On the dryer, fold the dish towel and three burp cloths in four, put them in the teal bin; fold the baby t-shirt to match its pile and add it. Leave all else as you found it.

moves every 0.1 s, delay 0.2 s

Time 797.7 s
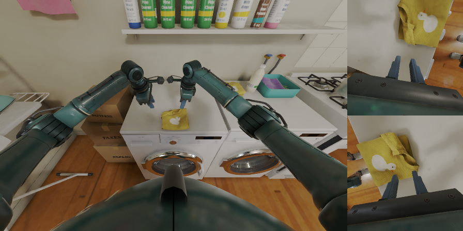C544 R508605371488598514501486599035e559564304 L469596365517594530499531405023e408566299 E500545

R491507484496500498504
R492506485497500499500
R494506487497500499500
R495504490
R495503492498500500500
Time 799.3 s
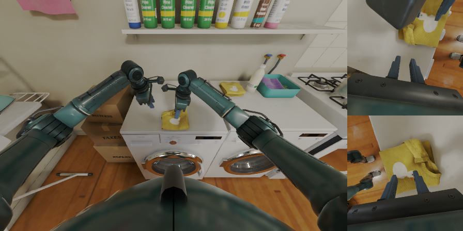C544 R500611358480598505502495600039e560573301 L469596365517594530499531405023e408566299 E500545

R495511499500500513500
R496512499501500510500
R497513500501500506500
R499514500
R499513500
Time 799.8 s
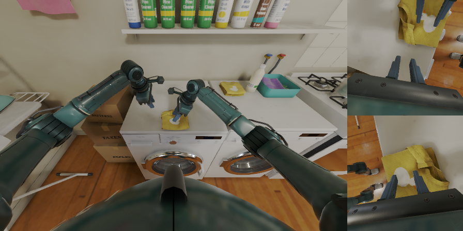C544 R497616358460591505502495600039e565580296 L469596365517594530499531405023e407566299 E500545

hold
R500502500500500500497
R500500500
hold
R500500500500500500496
R500500500500500500508
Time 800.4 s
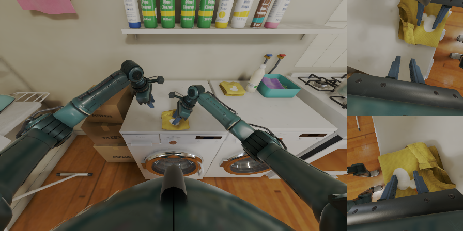C544 R497622358457590506502495600039e565582295 L469596365517594530499531405023e408566299 E500545

R500500500500500500503
hold
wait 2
R500501500
R500503500
R500504500
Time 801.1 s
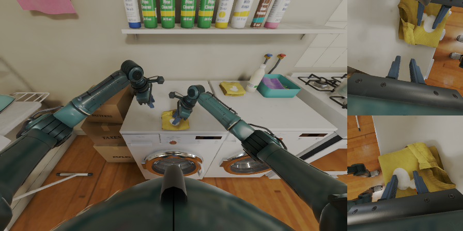C544 R497622358457590506502495600038e565582295 L469596365517594530499531405023e408566299 E500545

R500503500
R500503500
R500504500
R500504500
R500503500
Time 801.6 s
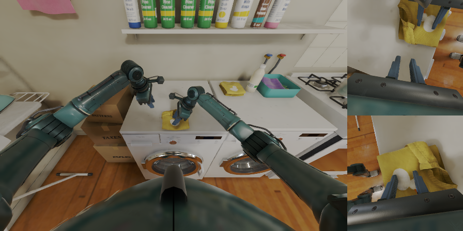C544 R497623358456590506502494600038e565582294 L469596365517594530499531405023e408566299 E500545

R500503500
R500504500
R500504500
R500504499
R500504499
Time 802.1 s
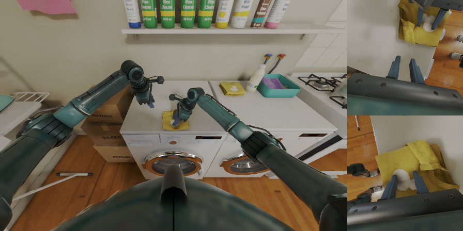C544 R497625358456590506502495600038e565583294 L469596365517594530499531405023e408566299 E500545

R500500500
hold
hold
hold
hold
hold
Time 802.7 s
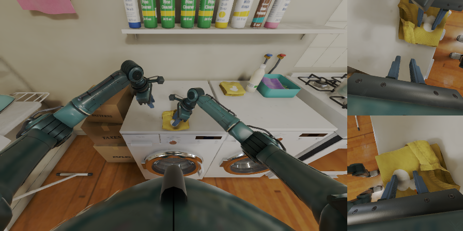C544 R497625358456590506502495600038e565583294 L469596365517594530499531405023e408566299 E500545

R500501498
R500501496
R500501494
R500501492499499500500
R500501491
R500501490
R500502491
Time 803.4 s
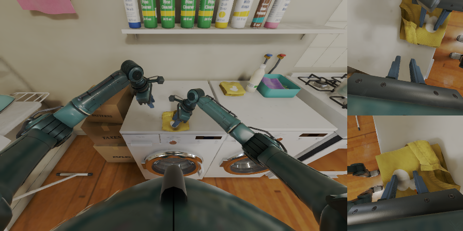C544 R497625355456590505501495600038e566584293 L469596365517594530499531405023e408566299 E500545

R500501491
R500501493
R500502494
hold
hold
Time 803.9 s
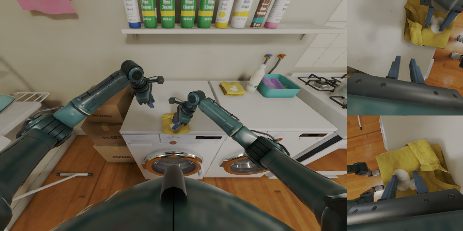C544 R497625351456590505501495600038e568586291 L469596365517594530499531405023e408566299 E500545

hold
R500501500 L501502498503500500500
L503504496505500501500
L504505494508500501500
L505506493510499501503
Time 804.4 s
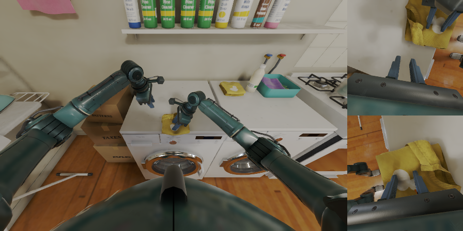C544 R497625350456590505501495600038e568586290 L469596365517593532499532405023e407566298 E500545

L505508491511499502500
L507508490512499502500
L507508489513499502500
L508508489515499502500
L510510490515499502500
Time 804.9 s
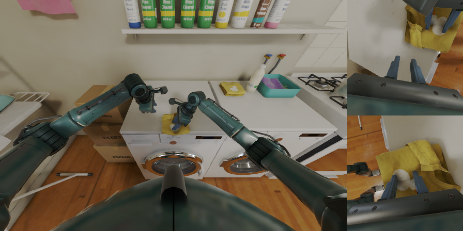C544 R497625350456590505501495600038e568586290 L472599361514586548499549413026e403571294 E500545

L511511492515499502500
L513511494516500502503
L514511495516500502500
L514511495515499502500
L513510495515499502500
